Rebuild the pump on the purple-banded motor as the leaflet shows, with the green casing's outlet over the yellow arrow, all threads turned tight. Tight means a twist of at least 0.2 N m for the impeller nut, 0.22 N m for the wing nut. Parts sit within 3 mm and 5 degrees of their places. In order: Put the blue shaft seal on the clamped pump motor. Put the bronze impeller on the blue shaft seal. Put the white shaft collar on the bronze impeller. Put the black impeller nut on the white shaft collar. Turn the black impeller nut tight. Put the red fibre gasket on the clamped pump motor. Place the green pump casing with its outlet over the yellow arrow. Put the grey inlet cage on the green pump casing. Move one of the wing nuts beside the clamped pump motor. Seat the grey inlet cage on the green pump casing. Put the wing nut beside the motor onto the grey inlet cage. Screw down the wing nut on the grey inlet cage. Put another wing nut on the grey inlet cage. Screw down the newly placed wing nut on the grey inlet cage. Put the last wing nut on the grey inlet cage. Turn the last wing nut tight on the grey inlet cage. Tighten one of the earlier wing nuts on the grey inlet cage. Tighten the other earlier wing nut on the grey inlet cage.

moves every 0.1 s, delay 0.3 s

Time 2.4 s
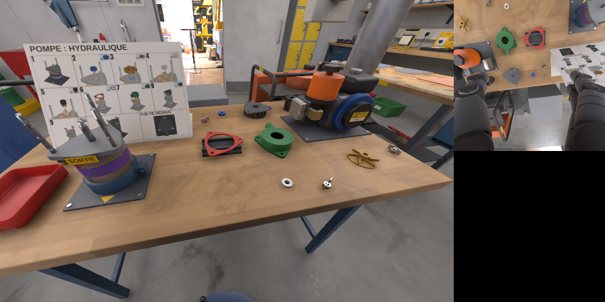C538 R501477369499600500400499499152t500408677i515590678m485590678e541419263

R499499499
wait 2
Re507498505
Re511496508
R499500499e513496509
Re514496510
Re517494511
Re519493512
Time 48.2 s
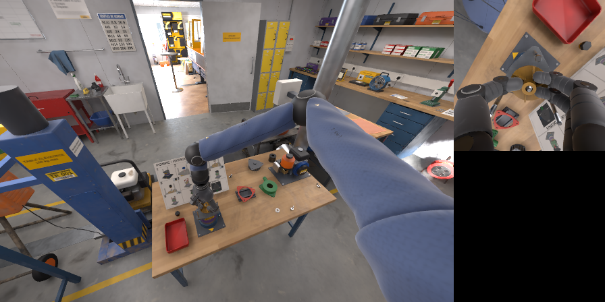C538 R469683356500600500415500553018t500477660i515515660m485520661e565553370

R499501499
hold
hold
Rt500505497i500498500m500496499
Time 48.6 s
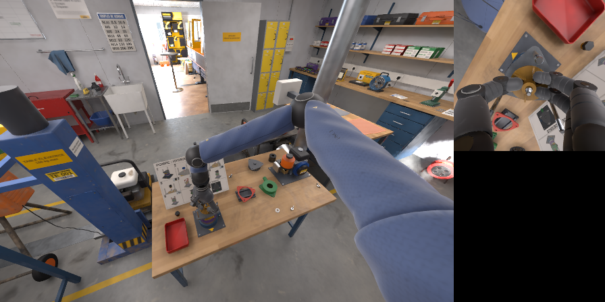C538 R469686356500600500415500553018t500477660i515515660m485520661e565555370

R500499499500500500500t500500501i500499500m500499500
Rt500498500i500502500m500502500
Rt500497500i500503500m500503500
Rt500496500i500505500m500504500
R499499499t500493500i500510500m500507500
Rt500497499m500507499
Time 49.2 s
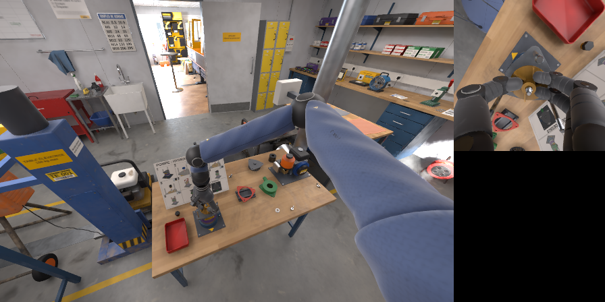C538 R469686356500600499415500553019t500476660i515516660m485520661e565555370

Rm500503499
Rt500501499m500500499
hold
Rt500501500m500499500
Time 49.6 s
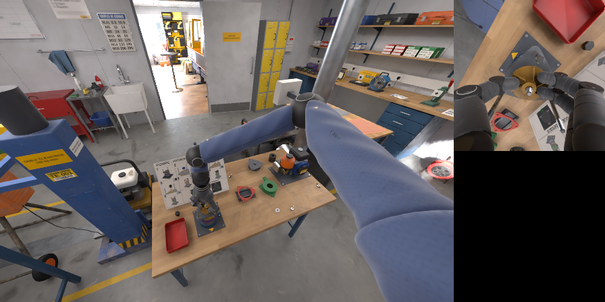C538 R469686356500600499415500553033t500470660i515525660m485527661e565555370

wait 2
R499490499i500501500e502492500
R499480499t500499500e502486501
R499473499e503483499
R499471499e505480499
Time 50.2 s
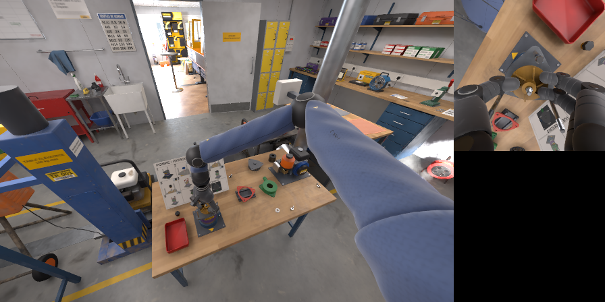C538 R469686356500600499415500553033t500472659i515527661m485527660e565555370

R499472498
R499468500
R499466499
R503464499501500500500e506466495
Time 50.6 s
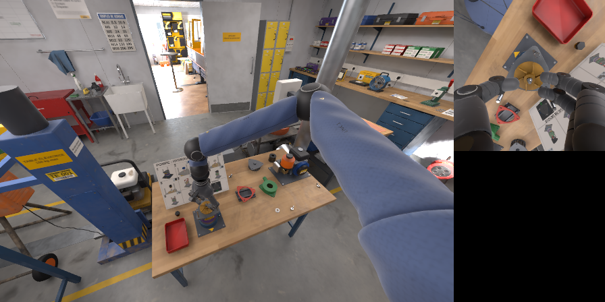C538 R469675356500600500415500553034t500471659i515527661m485527660e566548370

R522474503505500502500e528468492
R544488506509499505500e558486489
R557503508512499506500e572502487
R560513508515500506500e572510484
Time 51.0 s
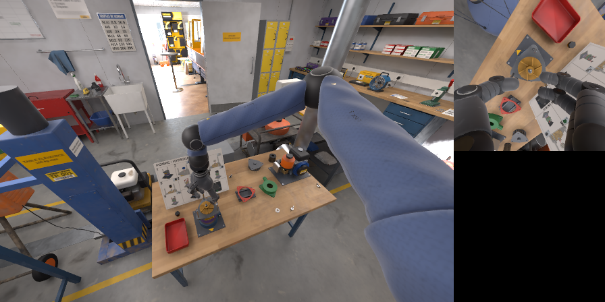C538 R471660356499600502415498553034t500471659i515528661m485527660e569536368

R558519508515500505500e565518482
R556519508514500502500e562520480
R555520508510500499500e558519478
R554521508506500497500e554517476
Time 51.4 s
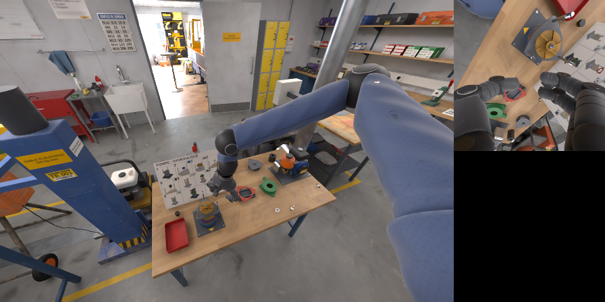C538 R495663361490597521416480550034t500471659i515528661m485527660e595533363

R555521509505500496500e552517474
R556521509504501496500e550516472
R556520509501501496500m500501500e548513470
R555521509497500495500e543512471
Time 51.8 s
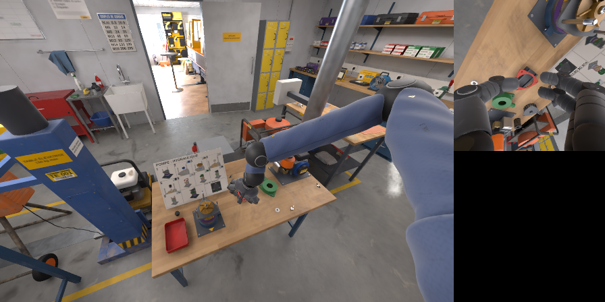C538 R519672366490594533416475547034t500471659i515528661m485527660e619540354

R554521511491500495500e537508473
R554522512484500496500e529505477
R553524513480500497500e521504482
R552524512480500499500e517510485
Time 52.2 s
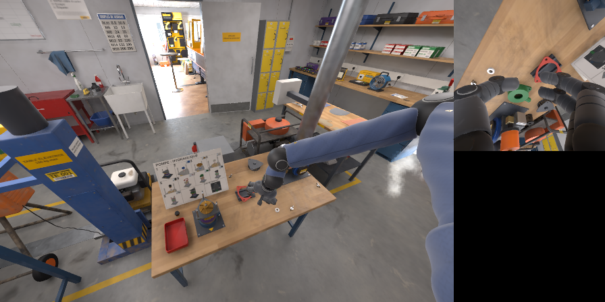C538 R544682371497595532414481548034t500471659i515528661m485528660e639546343

R545523510486500500500e516517486
R537523507492500500500
R523520503
R510514501
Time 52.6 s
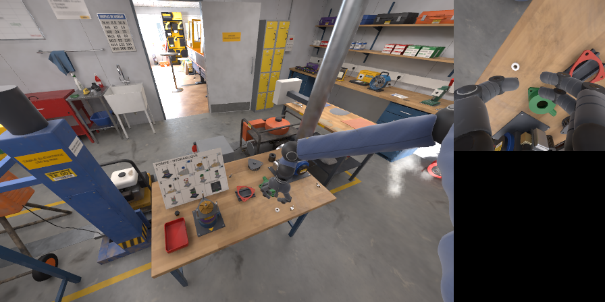C538 R568693376500600505414497551035t500471659i515528661m485528660e649548334

R502507499500500499500
hold
Re504508496
hold
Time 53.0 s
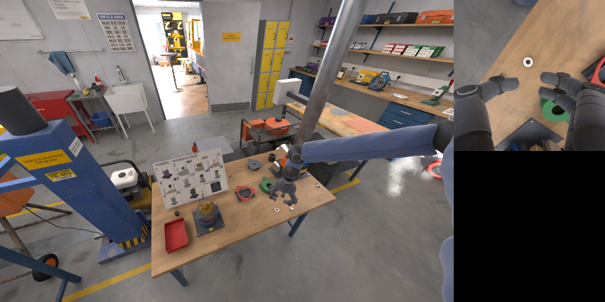C538 R576701377500600500414500550035t500471659i515528661m485528660e653554331

hold
hold
hold
hold
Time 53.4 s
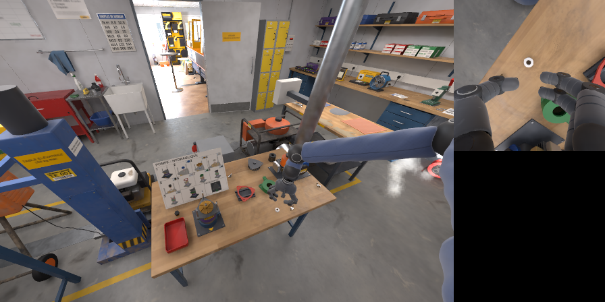C538 R577701377500600500414500550035t500471659i515528661m485528660e654556330

hold
R498505497
R497513494
R496522490
R495526488
R496524489e498516501
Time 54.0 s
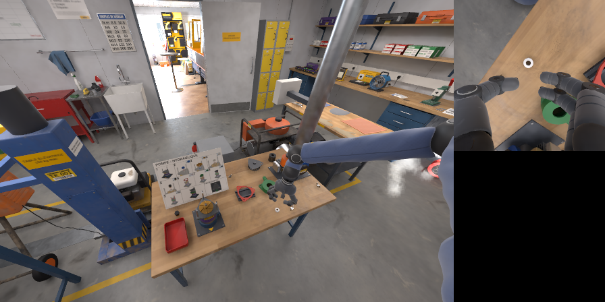C538 R576703377500600500414500551035t500471659i515528661m485528660e653557331

R497520492e498512501
R498515495e498510501
R499512498e498509501
R499508499
